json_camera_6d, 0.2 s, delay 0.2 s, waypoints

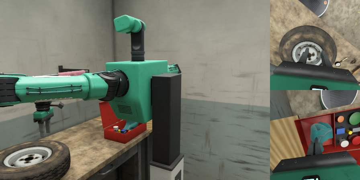R -14 207 1760, 2 98 18, -53 16 -83, 3. L -465 221 1096, 1 98 18, -12 18 -98, 44. Base. Camera 656, -2 -98 -17
{"right": {"position": [-0.014, 0.207, 1.760], "rotation": [0.845, 0.076, -0.529, -0.534, 0.160, -0.830], "gripper": 0.003}, "left": {"position": [-0.465, 0.221, 1.096], "rotation": [0.992, 0.009, -0.125, -0.124, 0.180, -0.976], "gripper": 0.044}, "base": [0.000, 0.000, 0.000]}

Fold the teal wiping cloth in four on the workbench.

{"right": {"position": [0.006, 0.241, 1.796], "rotation": [0.844, 0.080, -0.530, -0.535, 0.153, -0.831], "gripper": 0.003}, "left": {"position": [-0.465, 0.221, 1.095], "rotation": [0.992, 0.008, -0.125, -0.124, 0.181, -0.976], "gripper": 0.044}, "base": [0.000, 0.000, 0.000]}
